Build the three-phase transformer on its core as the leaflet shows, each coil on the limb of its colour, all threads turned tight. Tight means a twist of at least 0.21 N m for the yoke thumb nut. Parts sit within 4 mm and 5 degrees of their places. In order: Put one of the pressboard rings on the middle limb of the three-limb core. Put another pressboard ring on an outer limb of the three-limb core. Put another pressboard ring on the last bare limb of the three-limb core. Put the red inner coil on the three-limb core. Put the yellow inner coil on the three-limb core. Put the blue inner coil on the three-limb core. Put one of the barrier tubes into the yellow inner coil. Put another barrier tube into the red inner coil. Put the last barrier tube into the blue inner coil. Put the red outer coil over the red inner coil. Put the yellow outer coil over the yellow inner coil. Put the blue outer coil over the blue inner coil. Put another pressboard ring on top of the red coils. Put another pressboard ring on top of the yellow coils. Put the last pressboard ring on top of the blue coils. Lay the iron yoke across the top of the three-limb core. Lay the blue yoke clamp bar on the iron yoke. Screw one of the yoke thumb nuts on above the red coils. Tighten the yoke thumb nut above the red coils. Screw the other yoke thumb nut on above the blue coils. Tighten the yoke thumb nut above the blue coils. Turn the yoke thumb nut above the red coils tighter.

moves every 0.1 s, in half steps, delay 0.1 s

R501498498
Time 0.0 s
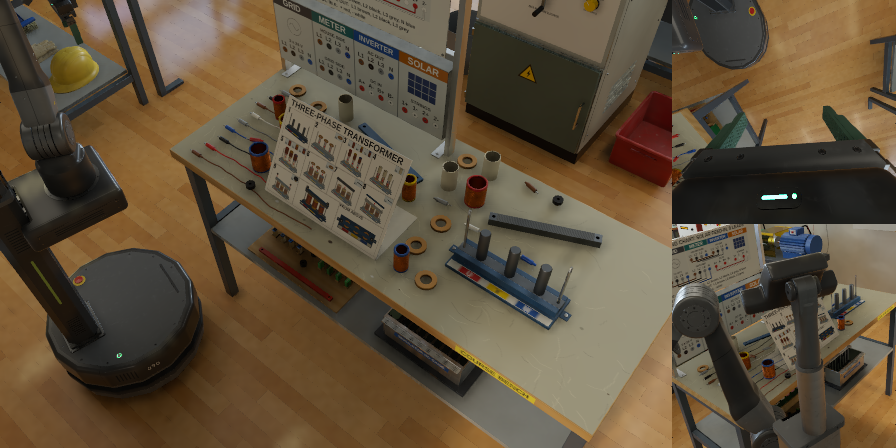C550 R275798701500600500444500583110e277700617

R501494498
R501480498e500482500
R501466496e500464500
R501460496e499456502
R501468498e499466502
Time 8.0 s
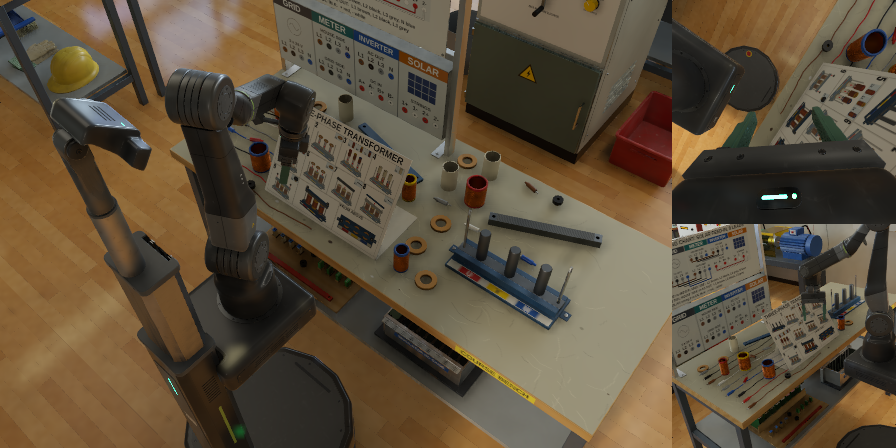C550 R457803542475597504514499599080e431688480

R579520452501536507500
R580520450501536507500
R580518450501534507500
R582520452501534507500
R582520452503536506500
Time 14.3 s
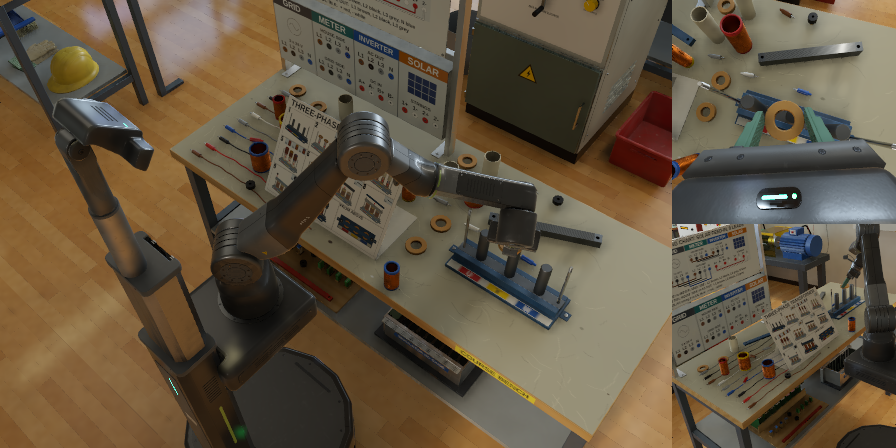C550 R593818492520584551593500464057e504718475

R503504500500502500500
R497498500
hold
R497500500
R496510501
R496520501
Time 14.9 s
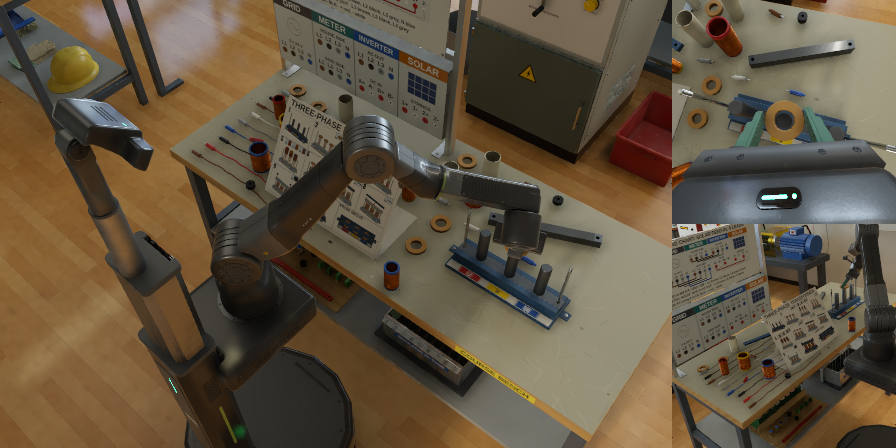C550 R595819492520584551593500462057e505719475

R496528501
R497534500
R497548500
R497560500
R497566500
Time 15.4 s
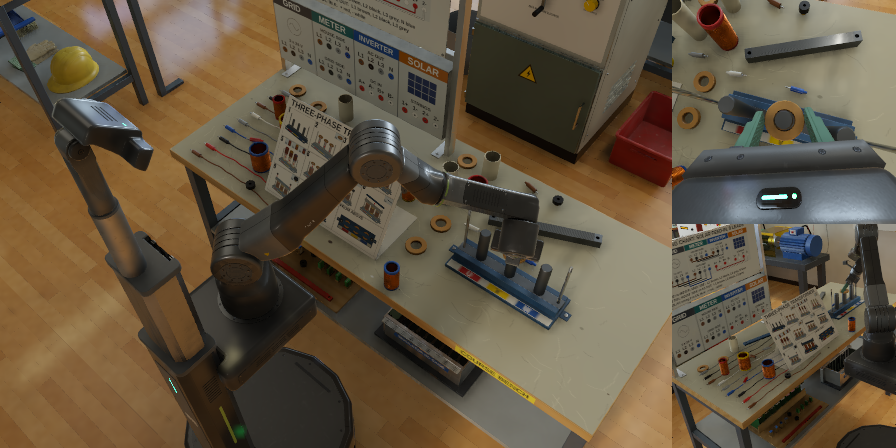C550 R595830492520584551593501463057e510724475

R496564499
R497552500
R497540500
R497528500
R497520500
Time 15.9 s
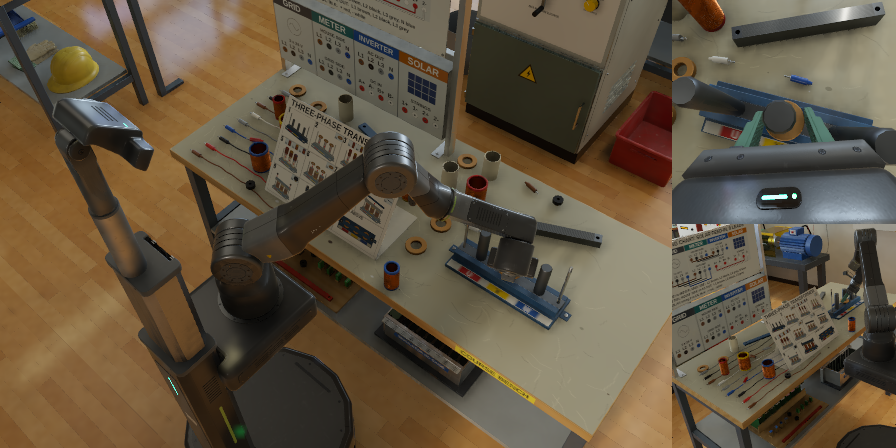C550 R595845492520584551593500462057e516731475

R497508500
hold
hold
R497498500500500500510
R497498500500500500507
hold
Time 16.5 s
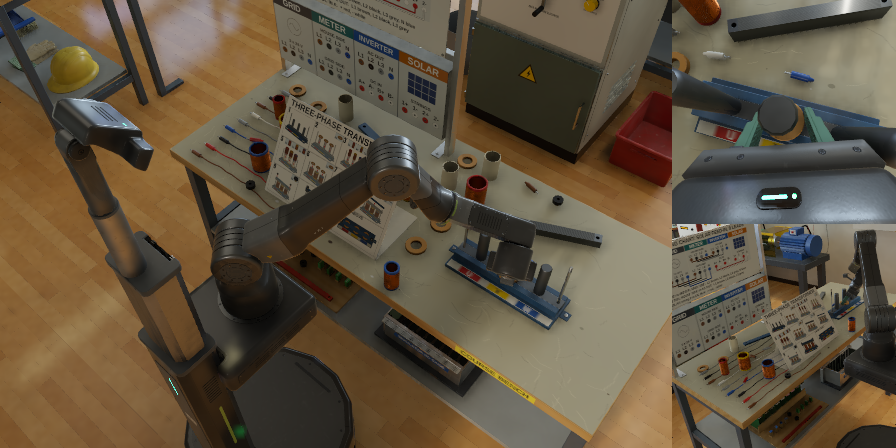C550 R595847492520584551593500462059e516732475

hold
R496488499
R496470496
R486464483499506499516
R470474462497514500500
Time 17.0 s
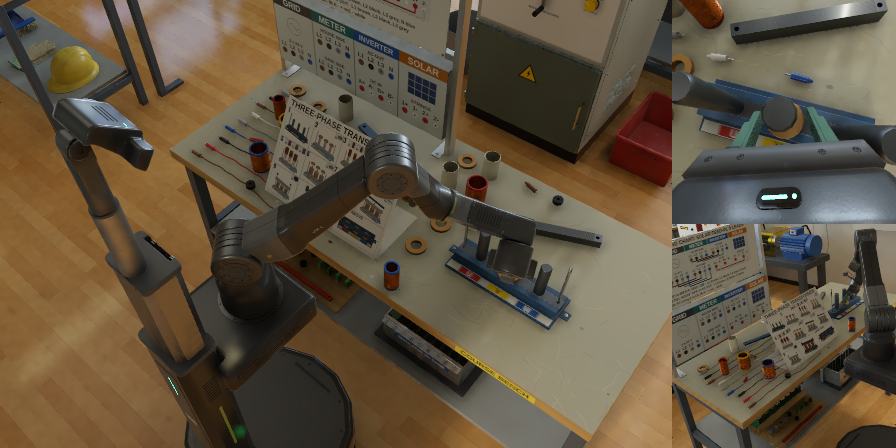C550 R594842491522584550592500461064e513728474

R448488456494520503500
R425494468494522503500
R411496496496518501500
R410496526496512501500
R414500550
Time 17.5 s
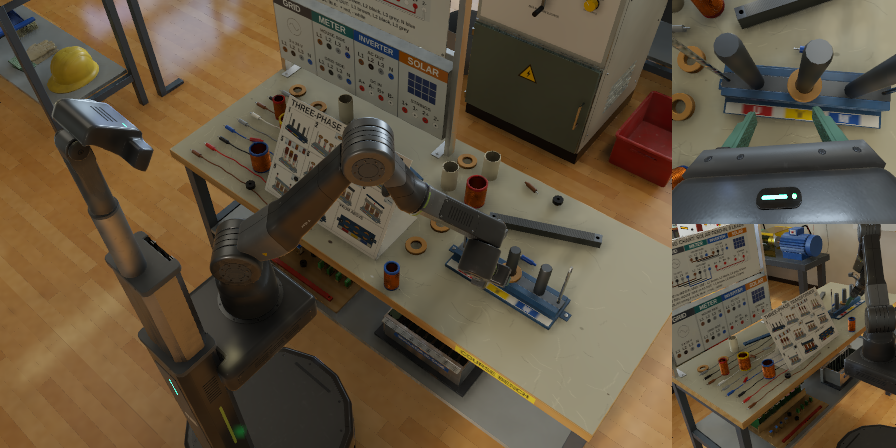C550 R574841487528586543584499446080e502716475

R417502561
R421502568501498501500
R427500574503496500500
R434502581501492499500
R441502585501490499500
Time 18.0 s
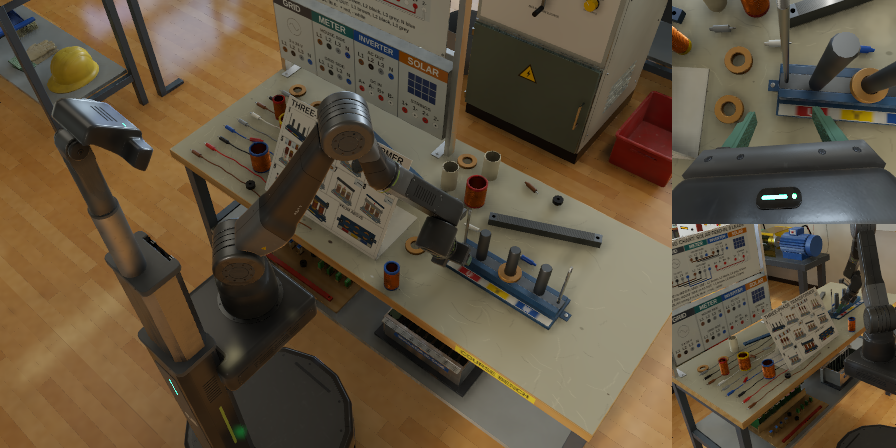C550 R555842506527586544585499448080e493709485

R458502591503490500500
R479504598504488499500
R502506598504486499500
R520506590504484499500
R524504572504486499500
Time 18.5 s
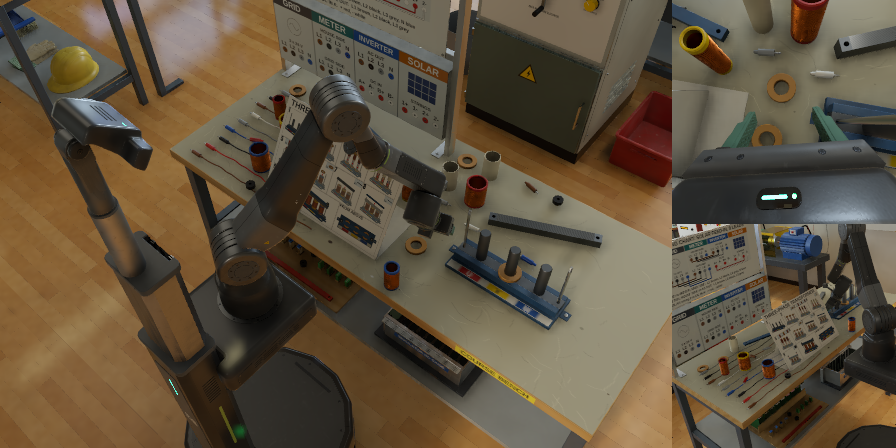C550 R552843531523584549591500459080e492711497

R521502549503490500500
R513500527501494499500
R504498510
hold
hold
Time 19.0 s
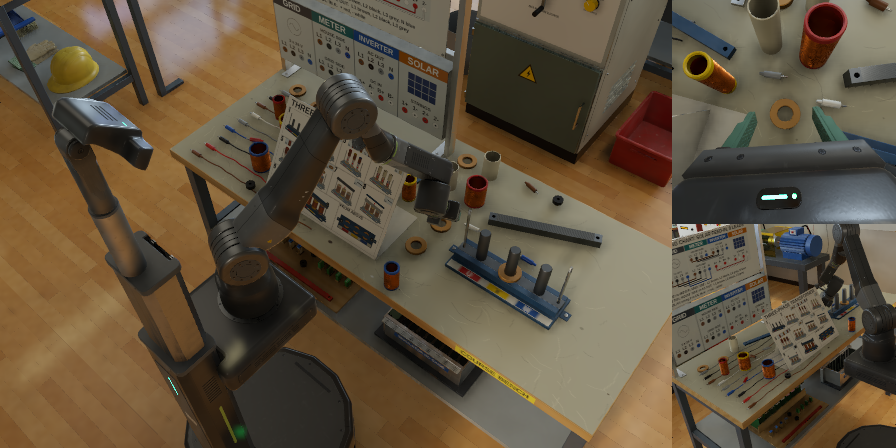C550 R555844538521584551593499463080e494714501

hold
hold
hold
R499498499
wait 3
R500516506
R501532513501500501500
R504542516
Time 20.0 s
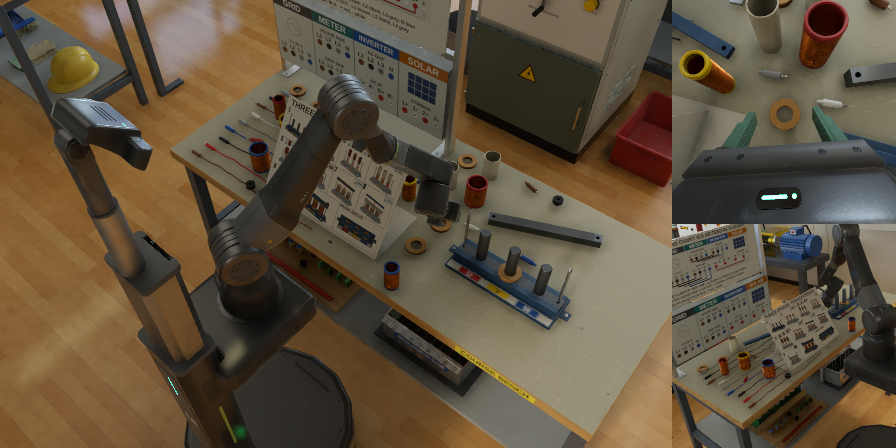C550 R556847539520584551593500463080e497716502

R504542513
R500536508
R497528503
R497514500
hold
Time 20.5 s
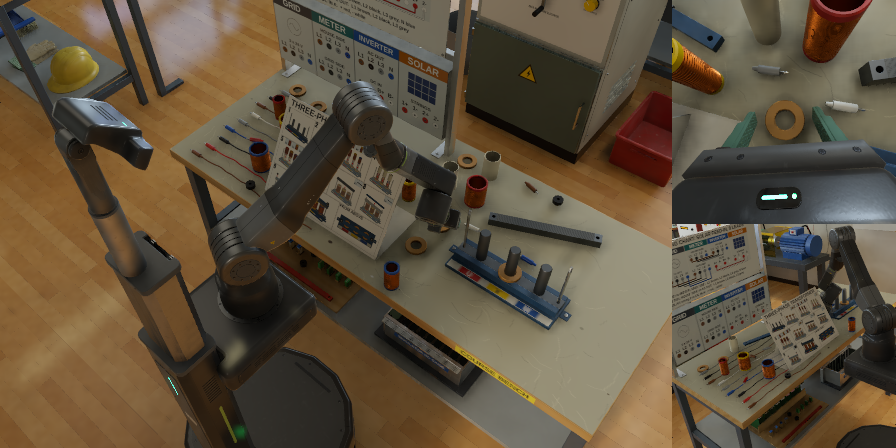C550 R556856541520584551593500463080e503722505

hold
R499498501500500500465
R499498501
hold
hold
hold
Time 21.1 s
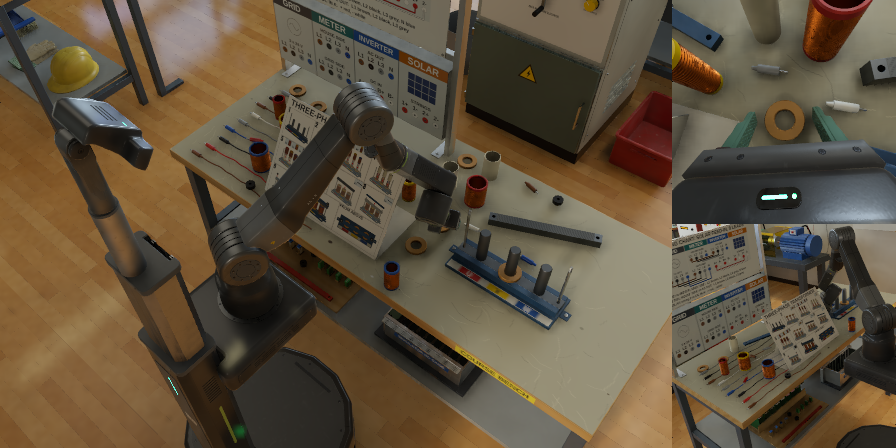C550 R556856541520584551593501463063e503723505

hold
hold
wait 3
R497474500499500499500
R499448504497502500500
R500426508496506501500
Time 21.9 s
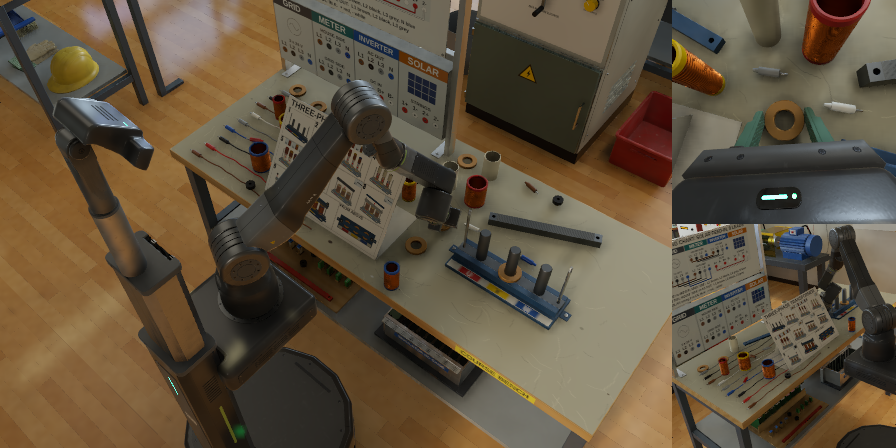C550 R557851542520584550593500463057e499719504

R504416513494508503500
R516406510493508501500
R528402500493506501500
R544408484494504503500
R556420466
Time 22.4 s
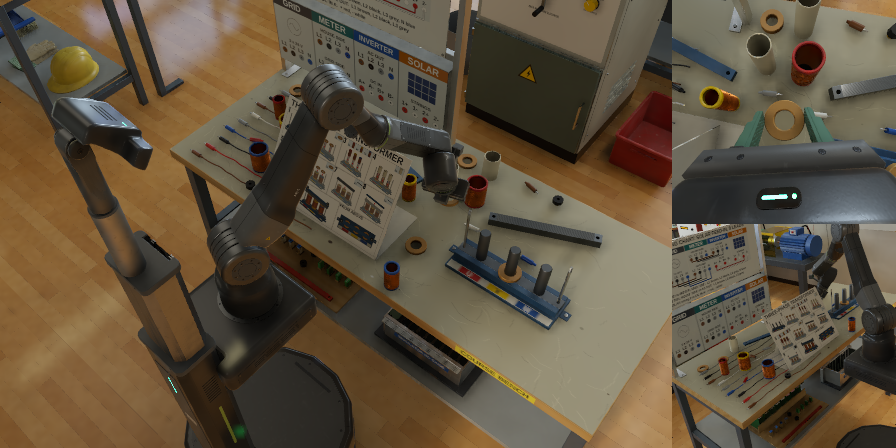C550 R563827542521587544590500457057e487708502

R562432452
R565440440
R562450432501498499500
R559462423503496497500
R549478414504494496500
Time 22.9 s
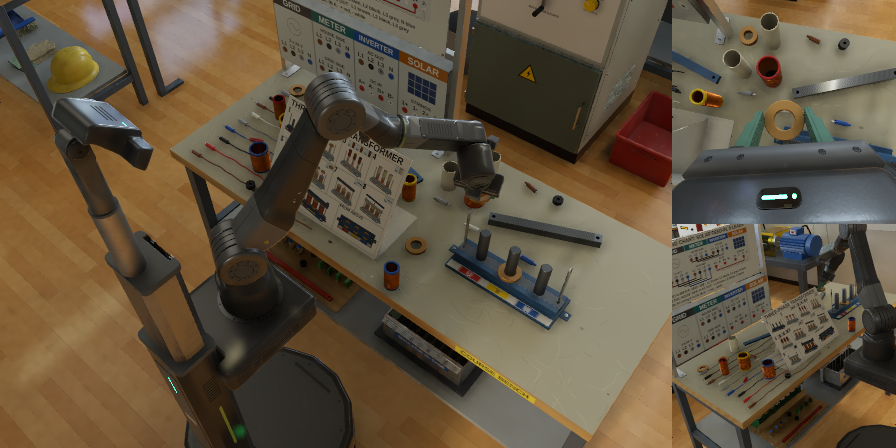C550 R580812525521587545591500458057e490709492

R535494411506494497500
R505516418506494497500
R477534435506494497500
R464534462
R467524482501498499500
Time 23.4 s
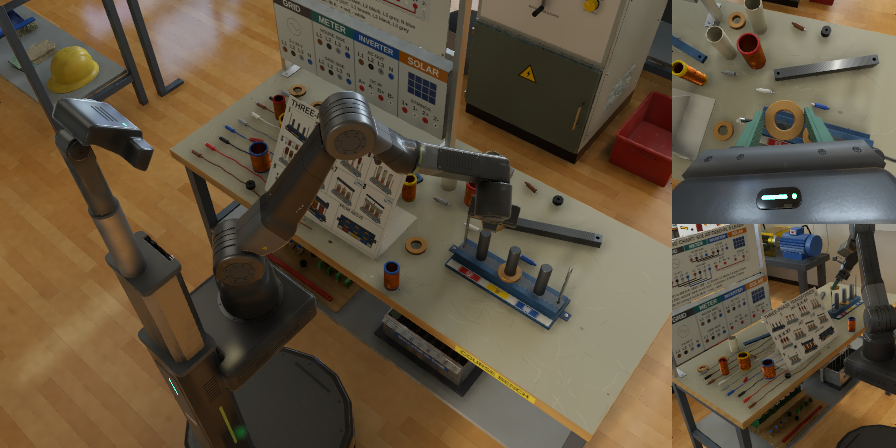C550 R581817507520584551593500463057e494710482

R480512494
hold
hold
hold
R496510501501500501500
R496522501
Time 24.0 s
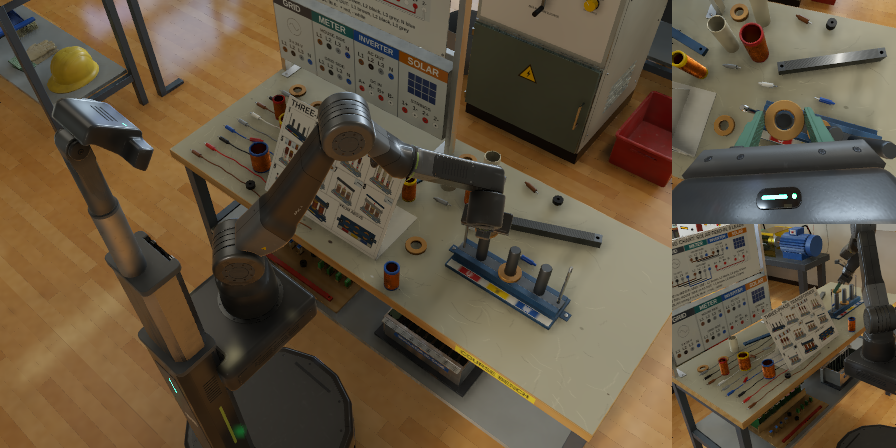C550 R579819506520584551593500464057e495710482

R496528501
R497532500
R497546500
R496560499
R497566500
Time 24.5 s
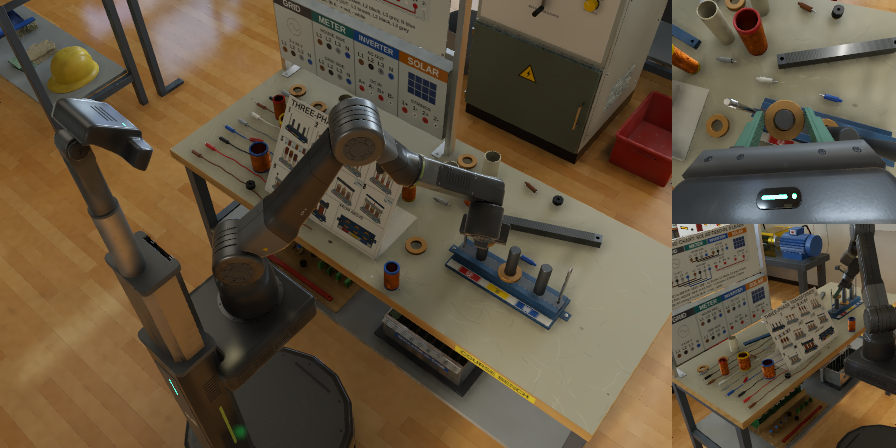C550 R578831506520584551593500464057e501715482

R497566500
R497556500
R497544500
R497530500
R497522500
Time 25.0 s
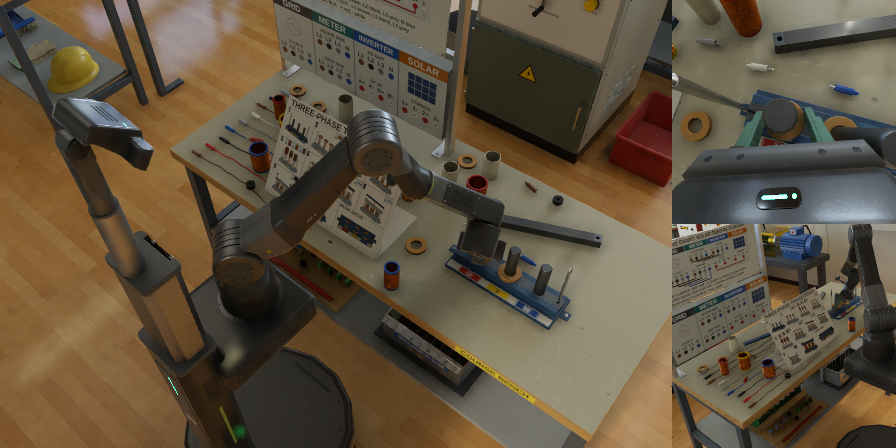C550 R578846506520584551593501464057e508723483

hold
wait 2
R497500500500500500510
R497498500500500500507
hold
hold
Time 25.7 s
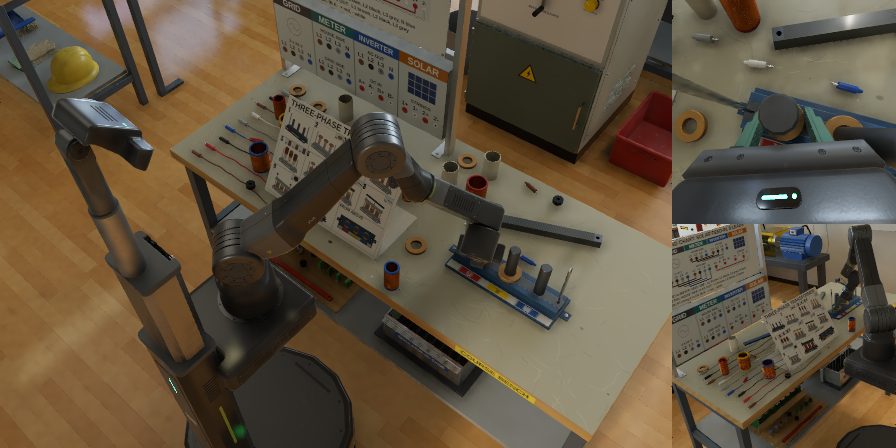C550 R578847506520584551593501463063e509724483

hold
hold
hold
hold
R497474500
R497444500
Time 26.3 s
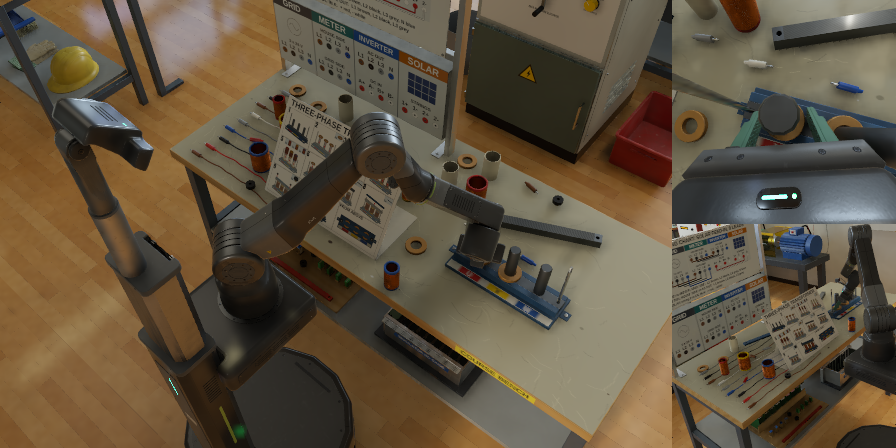C550 R578846506520584551593501463064e508723483

R497414500
R497398500
R497390500
R497388500
R497388500
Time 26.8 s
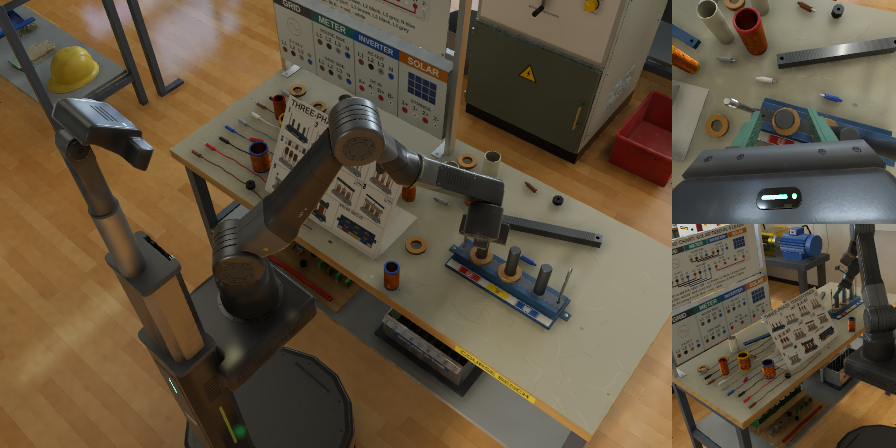C550 R578822506520584551593500463064e494710482

R497388500500500500516
R499388501
R494388503500496500500
R489392511500488500500
R480400523500480500500
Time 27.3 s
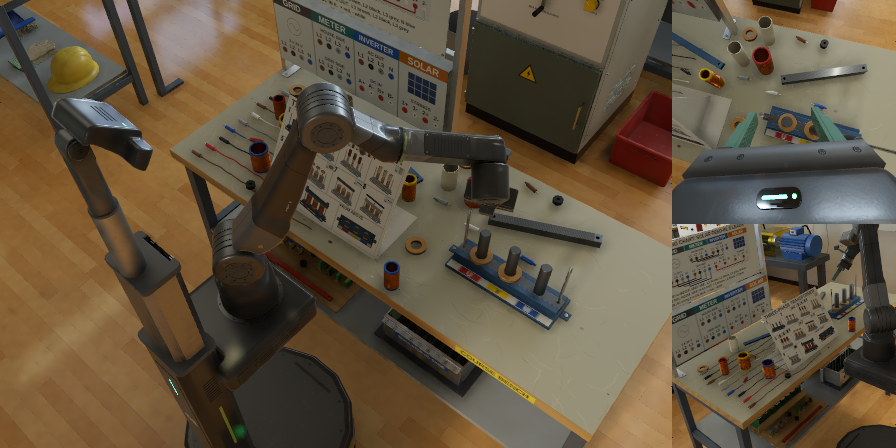C550 R578792507519584551594500465080e481701481

R472426534500470500500
R466454540500464500500
R465476541501462499500
R463486543501462499500
R462494541500460500500
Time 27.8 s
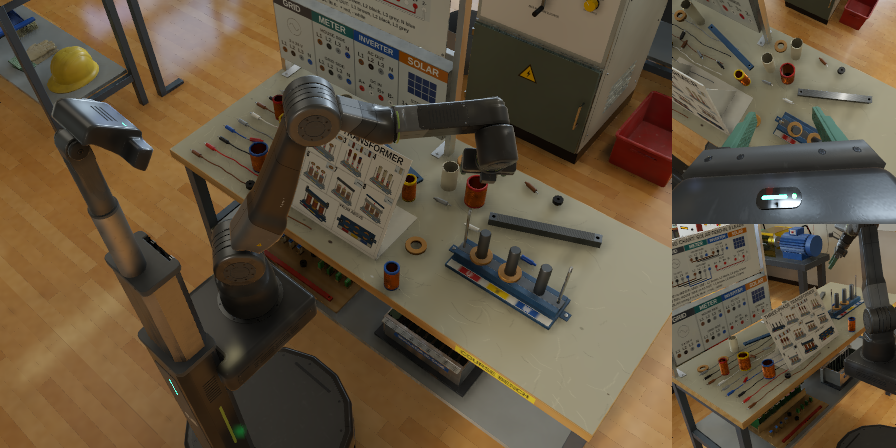C550 R570777516503584555600499494080e479700484

R463500540500460500500
R463504540501462501500
R463504540501462501500
R463502540500462500500
R463502537500462500500
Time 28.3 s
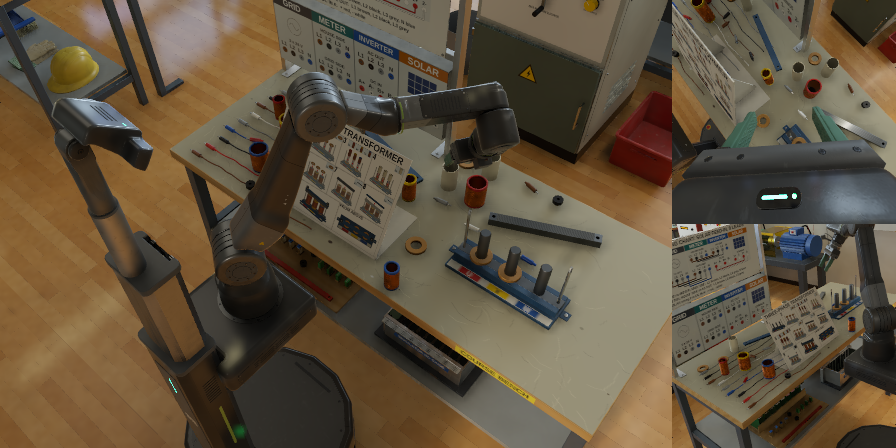C550 R561778527483583552595500531080e481702489

R463502537500462500500
R463502537500462500500
R462502538500462500500
R463502537500462500500
R465502535500462500500
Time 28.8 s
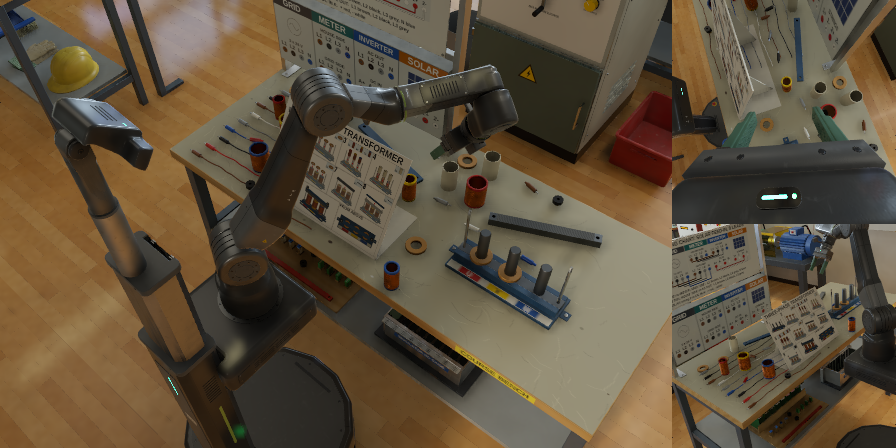C550 R552779537466584543578500562080e483705496

R465502535500462500500
R465502535500462500500
R466502537500462500500
R468502535500462500500
R466502534500462500500
